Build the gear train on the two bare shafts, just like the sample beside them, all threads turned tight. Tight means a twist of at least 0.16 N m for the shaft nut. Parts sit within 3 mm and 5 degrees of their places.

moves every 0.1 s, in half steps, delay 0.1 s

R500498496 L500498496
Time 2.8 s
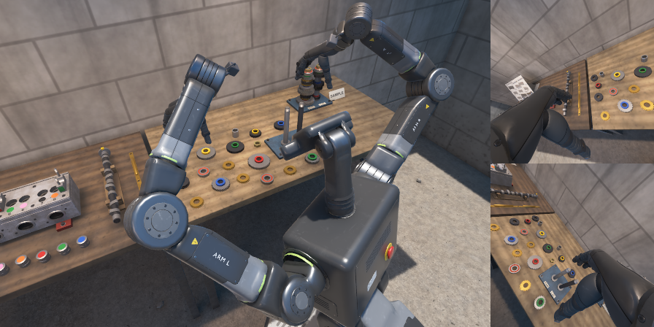C542 R555612476500600500423500564096t515488623i521606624m504606625r487607622l472604602e637609453 L464614414500600500577500436096t515512623i521394624m504394625r487393622l472396602e461601330

B501496497
B504486489
B509473478
B513460467
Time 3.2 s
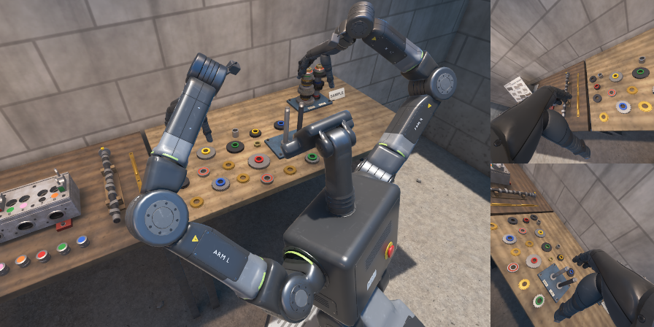C542 R558611478500600500425500566096t515488623i521606624m504606625r487607622l472604602e639609455 L465614417501600501575500434096t515512623i521394624m504394625r487393622l472396602e461601333

B515450460
B516445456
B516444455
R501494492 B515447457
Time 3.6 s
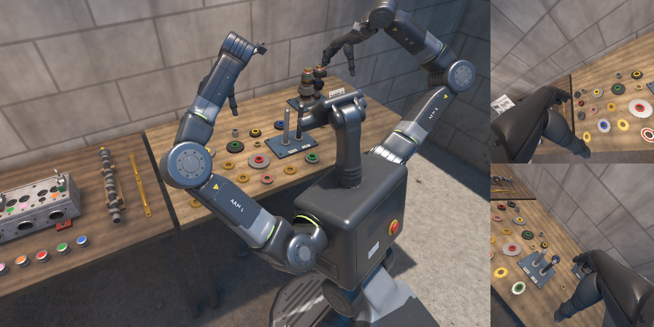C542 R587612503500600499434500576096t515488623i521606624m504606625r487607622l472604602e665609468 L487614456500600499566500425096t515512623i521394624m504394625r487393622l472396602e471601373

B513454463
B511463470
B507476481
B503490492
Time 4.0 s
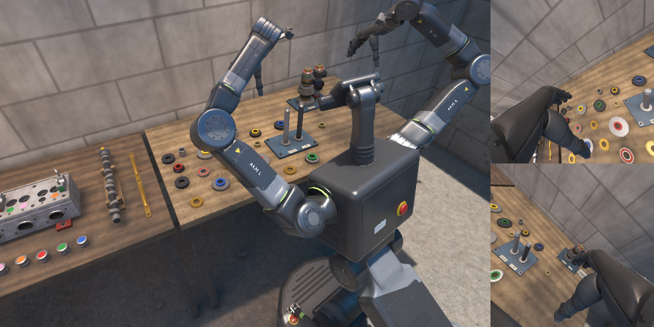C542 R608612516499600499441500581096t515488623i521606624m504606625r487607622l472604602e682609474 L505614479500600499559500419096t515512623i521394624m504394625r487393622l472396602e481601397

hold
hold
hold
hold
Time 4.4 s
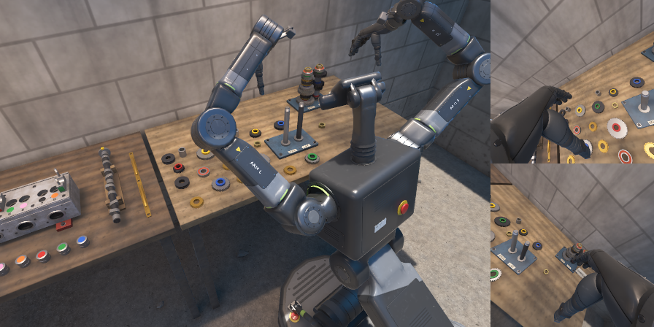C542 R607611515500600500442500581096t515488623i521606624m504606625r487607622l472604602e682609474 L503614477500600500559500419096t515512623i521394624m504394625r487393622l472396602e481601397

hold
hold
hold
hold
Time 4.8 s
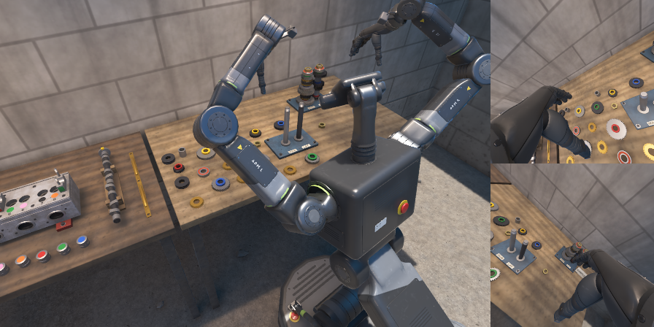C542 R608612516500600500442500581096t515488623i521606624m504606625r487607622l472604602e682609474 L504614478500600500559500419096t515512623i521394624m504394625r487393622l472396602e481601398

R499498496 L499498496 E508500
E531500
E564500
L500498498 E597500
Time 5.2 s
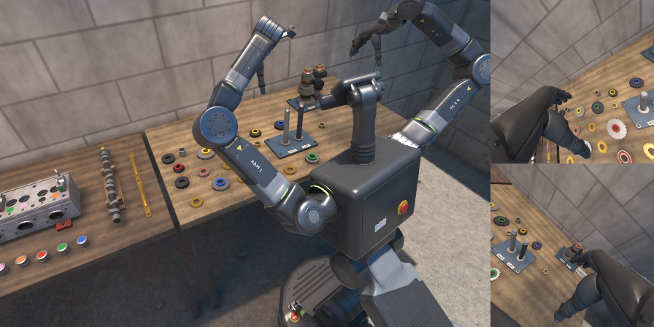C542 R608612516500600500442500581096t515488623i521606624m504606625r487607622l472604602e682609474 L504614478500600500559500419096t515512623i521394624m504394625r487393622l472396602e481601398

E618500
E622500
E607500
E577500
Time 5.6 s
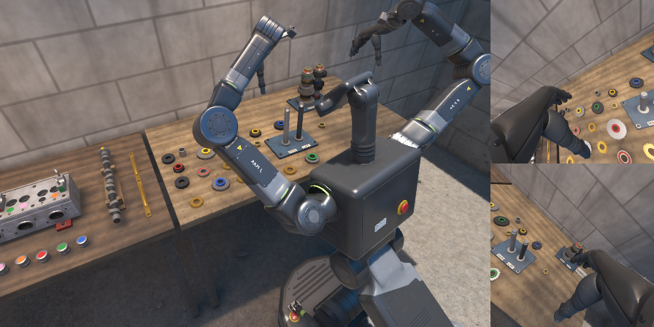C542 R608612516500600500442500581096t515488623i521606624m504606625r487607622l472604602e682609474 L504614478500600500559500419096t515512623i521394624m504394625r487393622l472396602e481601398

hold
hold
hold
hold
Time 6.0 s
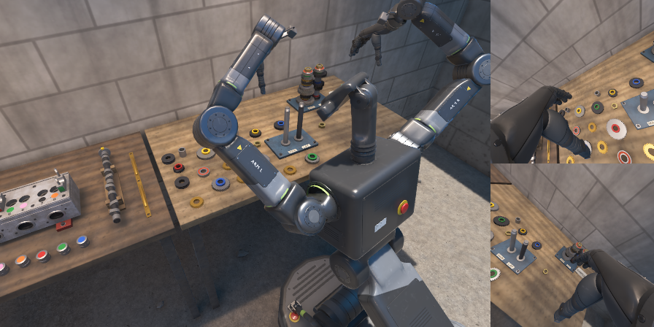C542 R608612516500600500442500581096t515488623i521606624m504606625r487607622l472604602e682609474 L504614478500600500559500419096t515512623i521394624m504394625r487393622l472396602e481601398

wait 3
Lm500501500
Li498500500m500515500r500508501l500501501
Li496500500m500547485r500538496l502520507
Li495500500m501555465r502563471l505552498
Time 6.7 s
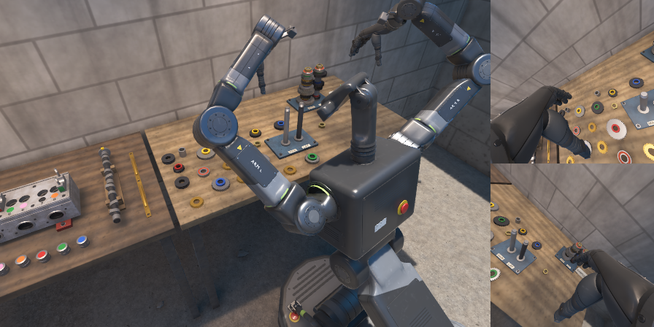C542 R608612516500600500442500581096t515488623i521606624m504606625r487607622l472604602e682609474 L504614478500600500559500419092t515512623i519394624m504415623r487408623l472401605e481601398

Lm502541453r502553450l507562471
Li498500500m502517465r502525452l505540452
Lr501504474l502513464
Ll500500483
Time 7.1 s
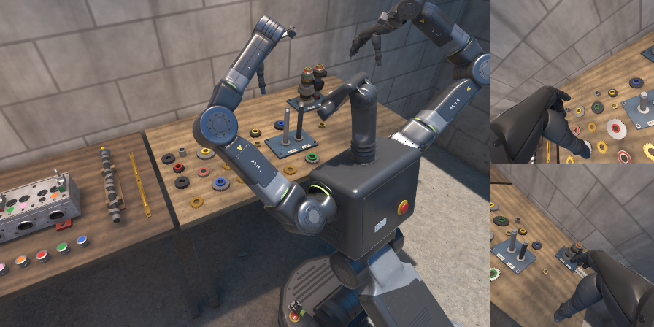C542 R608612516500600500442500581096t515488623i521606624m504606625r487607622l472604602e682609474 L504614478500600500559500419072t515512623i516395624m506456576r490460569l479462565e481601398

Lr500500498
L500516497503502498500m500500499r500500498l500499497
L500548497507504492500l501499499
L500580500510504487500l501499499
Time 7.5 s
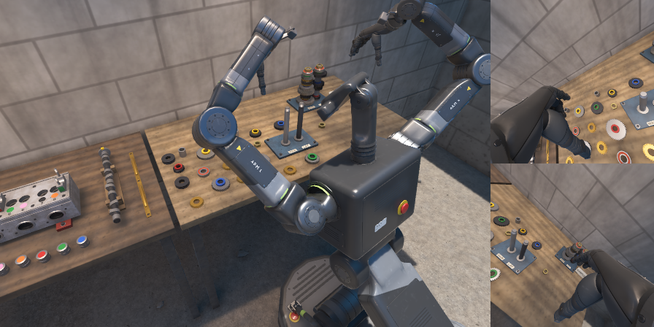C542 R608612516500600500442500581096t515488623i521606624m504606625r487607622l472604602e682609474 L505618479502600501558500418072t515512623i515394624m506457574r490460566l478461560e479603397

L498600501512506483500
L500610503513508480500e444564475
L501614502513508480500e446568471
L504614502513508480500e451568471
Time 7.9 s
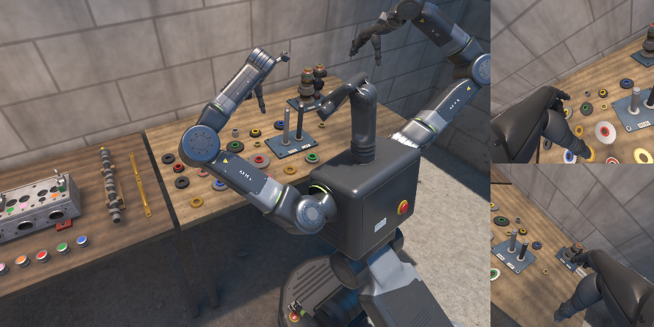C542 R608612516500600500442500581096t515488623i521606624m504606625r487607622l472604602e682609474 L505638480514599509554500416072t515512623i515394624m506457574r490460566l479461560e468615393

L504614502513508480500e455572473
L502614503512506479500
L501614504512506479500
L501614504512508479500
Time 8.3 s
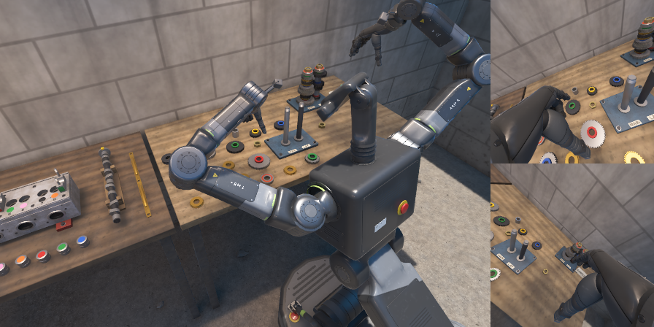C542 R608612516500600500442500581096t515488623i521606624m504606625r487607622l472604602e682609474 L506661481528595515550500413072t515512623i515394624m506457574r490460566l479461560e460629388

R500496497 L502614503513508480500e473576473
L501616502513508480500
L501614502511506482500
L501606502506504485500
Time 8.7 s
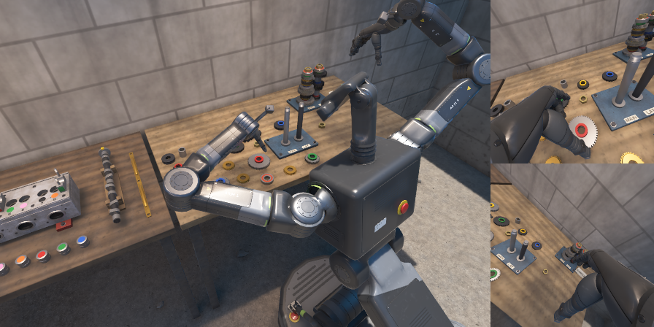C542 R608612516500600500442500581096t515488623i521606624m504606625r487607622l472604602e682609474 L507683482541589521545500411072t515512623i515394624m506457574r490460566l479461560e455644384

L501588502506502491500
L500560500504502495500
L500530497e500514500
Le500498500
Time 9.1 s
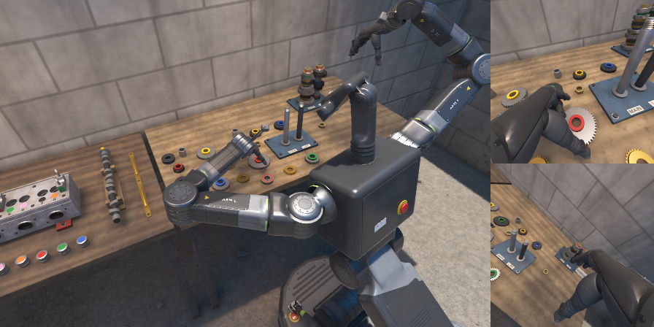C542 R608612516500600500442500581096t515488623i521606624m504606625r487607622l472604602e682609474 L508696483545586522544500410072t515512623i515394624m506457574r490460566l479461560e454653383

hold
hold
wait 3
L499494498
hold
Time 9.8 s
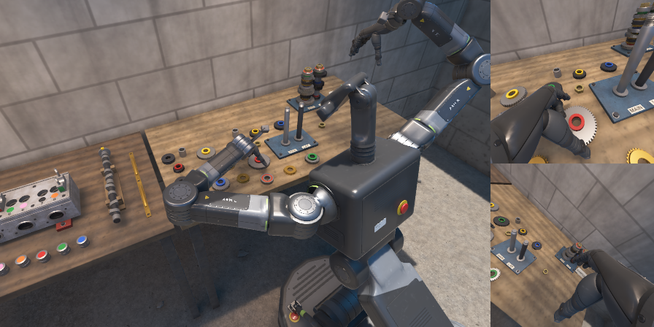C542 R608612516500600500442500581096t515488623i521606624m504606625r487607622l472604602e682609474 L507696483545586522544500410072t515512623i515394624m506457574r490460566l479461560e454652383

L500496497
hold
hold
L502518499
L502536499
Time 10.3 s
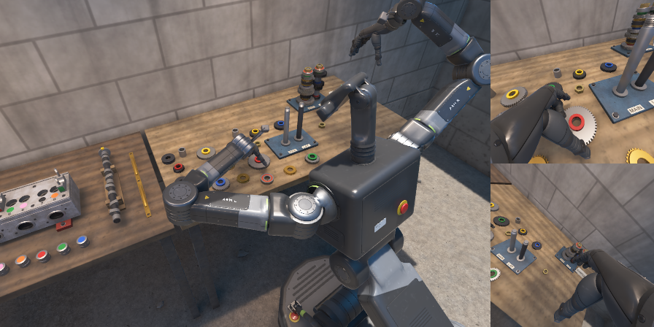C542 R608612516500600500442500581096t515488623i521606624m504606625r487607622l472604602e682609474 L507697483545587522544500410072t515512623i515394624m506457574r490460566l479461560e454652383

L502546499
L499536498
L500522497
hold
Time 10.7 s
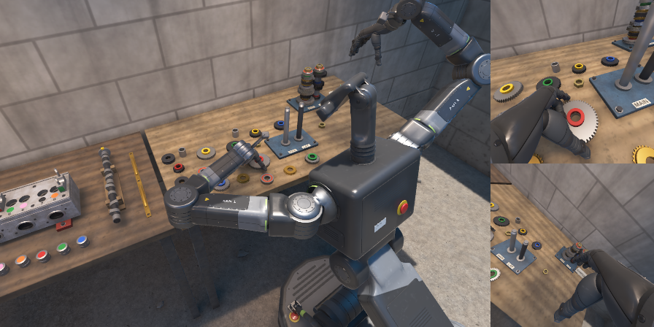C542 R608612516500600500442500581096t515488623i521606624m504606625r487607622l472604602e682609474 L508704483545586522544500410072t515512623i515394624m506457574r490460566l479461560e454656383

hold
hold
L499502498
L499506498
hold
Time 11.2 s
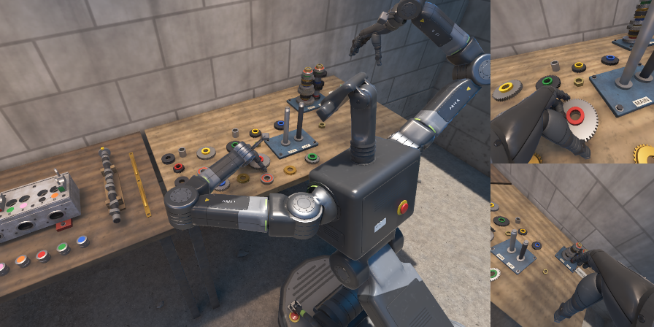C542 R608612516500600500442500581096t515488623i521606624m504606625r487607622l472604602e682609474 L508705483545586522544500410072t515513623i515394624m506457574r490460566l479461560e454657383

hold
L502504499
hold
Lt498499500i499500500
L500500497
L502496496t498498501
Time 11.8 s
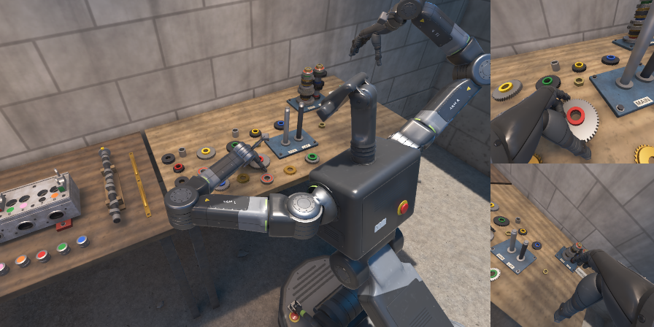C542 R608612516500600500442500581096t515488623i521606624m504606625r487607622l472604602e682609474 L507705483545586522544500410073t516513623i516394624m506457574r490460566l479461560e454657383

L502494496
Li499500500
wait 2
Lt500494501i500504501
hold
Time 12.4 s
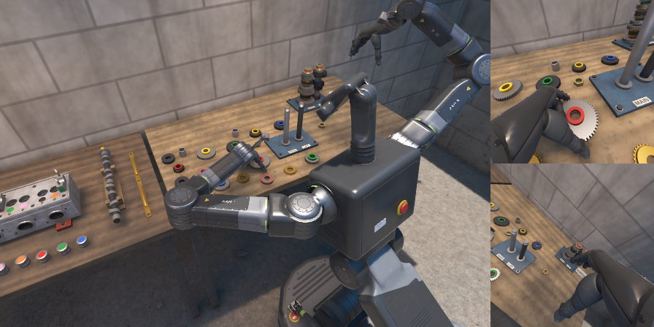C542 R608612516500600500442500581096t515488623i521606624m504606625r487607622l472604602e682609474 L508704483545587522544500410071t514511623i515395624m506457574r490460566l479461560e454657383

L500498500t501494501i501504501
Lt500496501i500508501
Lt500501501
Li500506500
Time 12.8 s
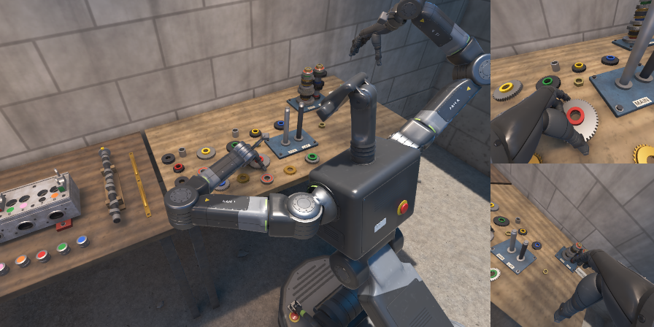C542 R608612516500600500442500581096t515488623i521606624m504606625r487607622l472604602e682609474 L508704483545586522544500410063t515507624i515401625m506457574r490460566l479461560e454657383

Lt501494502i500507502
Lt501479503i501521502m500500497r500500497l500500498
Lt501466502i502534500
Lt500464502i502538499m500500497r500500497l501500497
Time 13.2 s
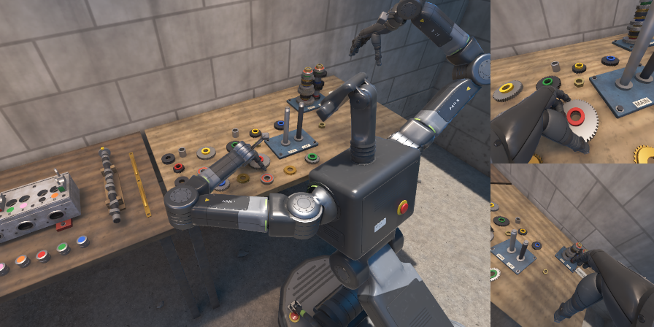C542 R608612516500600500442500581096t515488623i521606624m504606625r487607622l472604602e682609474 L507704483545586522544500410060t516505625i515404626m506457573r490460564l479461559e454657383

L500496497t500464501i502537498m500500497r500500497
L500490497m500500497l501500498
L503468500m500500497r500500497l500500498
L504432505501498502500m500500497l500500498e503460508
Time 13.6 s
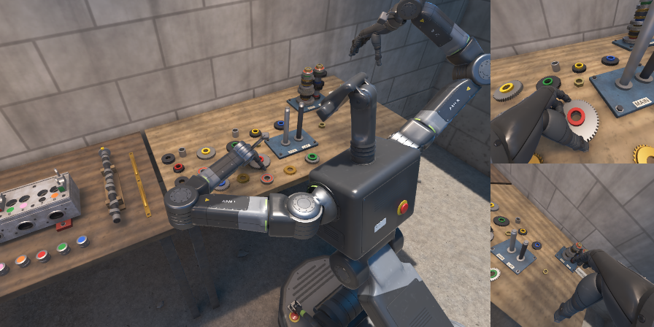C542 R608612516500600500442500581096t515488623i521606624m504606625r487607622l472604602e682609474 L508704483545587522544499410058t514504625i516405626m506456569r490460561l479461556e454656383

L508396514503494500500t504465501i502537498m500500497r500499497l500500498e506442515
L511376522501490502500
L517372530500488500500m500500497r500499498l500499498
L519374536500488500500
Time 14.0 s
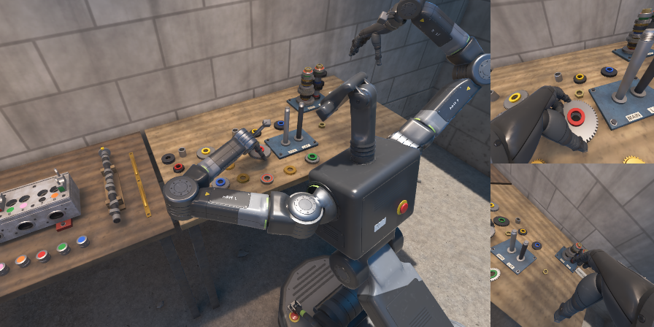C542 R608611516500600500442500581096t515488623i521606624m504606625r487607622l472604602e682609474 L509685486543587524548500412058t514504625i515405626m506456565r490459558l479460553e456645388

L524378539500486500500e525432554
L530380540500486500500m500499499r500499499l500499499e532426556
L541384539502486499500e540424557
L553390541502490499500
